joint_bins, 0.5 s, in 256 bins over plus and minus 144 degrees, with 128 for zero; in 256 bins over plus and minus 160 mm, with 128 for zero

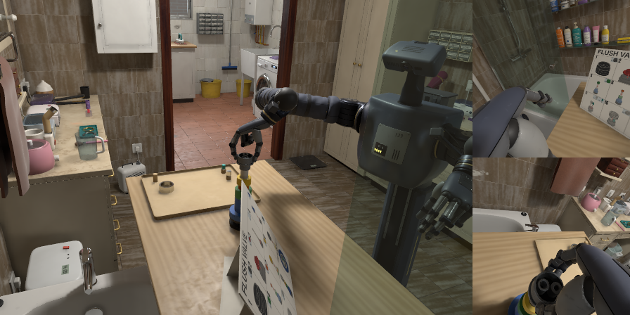R joints 98 41 -79 102 59 -106 110, 596 -210 255, 20 15 -97, 60 -80 0, 42, tips 15 17 124, 24 74 125, 6 76 126, -10 43 56, -22 42 51. L joints 88 81 -65 125 59 -73 83, 529 341 291, 41 -26 -88, -83 -51 -23, 96, tips 15 13 123, 24 -105 124, 6 -106 125, -10 -40 66, -21 -39 59. Torso joints 671. Base. Camera 1275 635 727, -55 -73 -40, -81 59 4

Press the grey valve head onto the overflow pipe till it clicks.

128 128 128 128 128 128 128 74 129 132 126 128 126 127 128 125 127 128 128 128 128 128 128 128 128 128 128 128 128 128 255 128 128 128 128 128 128 128 128 128 128 128 128 128 128 128 128 128 128 128
